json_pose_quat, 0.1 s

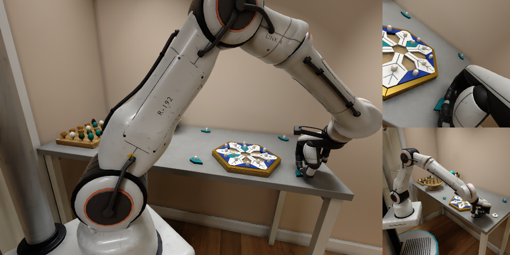R 654 -200 8, 4 3 -100, 86 50 5, 0, tips 24 50 154, 26 81 157, 9 62 101, -14 57 90, -31 56 81. Base. Camera -46 -300 361, 68 66 -32, 70 -71 3
{"arm": {"position": [0.654, -0.200, 0.008], "rotation": [0.008, 0.498, 0.867, 0.024], "gripper": 0.000, "thumb": [0.024, 0.050, 0.154], "index": [0.026, 0.081, 0.157], "middle": [0.009, 0.062, 0.101], "ring": [-0.014, 0.057, 0.090], "little": [-0.031, 0.056, 0.081]}, "base": [0.000, 0.000, 0.000]}

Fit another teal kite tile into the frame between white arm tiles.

{"arm": {"position": [0.654, -0.200, 0.011], "thumb": [0.024, 0.051, 0.154], "index": [0.026, 0.080, 0.156], "little": [-0.030, 0.056, 0.082]}}
